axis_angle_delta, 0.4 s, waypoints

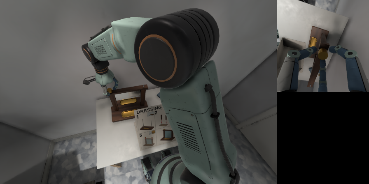R 461 237 272, 0 0 -100, 95 -30 0, 39, tips 0 -28 146, 24 14 146, -24 13 146. Base. Camera 45 188 758, 58 -18 -80, -30 -96 0

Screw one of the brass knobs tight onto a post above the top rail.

position: 0.0 0.0 0.0; rotation: 0.00 0.00 1.00 52.3; gripper: 3.9; thumb: 0.0 0.0 0.0; index: 0.0 0.0 0.0; middle: 0.0 0.0 0.0
